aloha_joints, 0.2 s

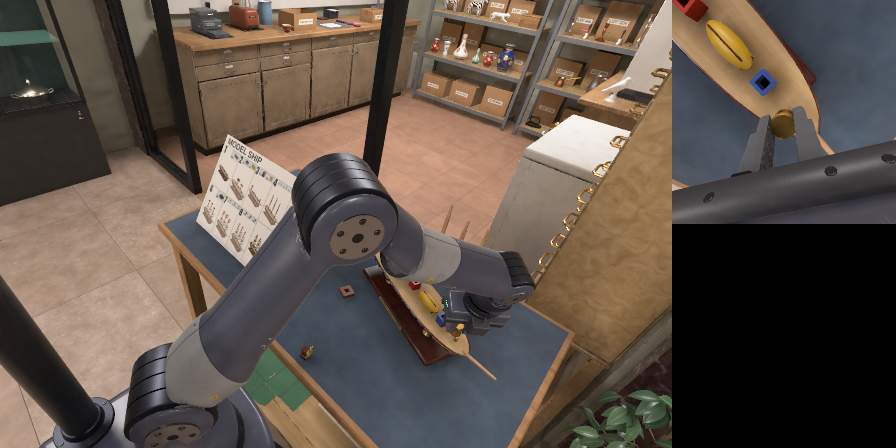R joints 29 42 74 17 60 102, 553 -206 895, 20 18 -96, 65 -76 -1, 22. Torso joints 438. Base. Camera 18 -305 1506, 59 52 -62, 70 -71 8
[0.501, 0.732, 1.290, 0.297, 1.047, 1.789, 0.20, 0.438, 0.000, 0.000, 0.000]

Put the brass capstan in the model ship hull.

[0.510, 0.755, 1.267, 0.303, 1.035, 1.819, 0.00, 0.438, 0.000, 0.000, 0.000]
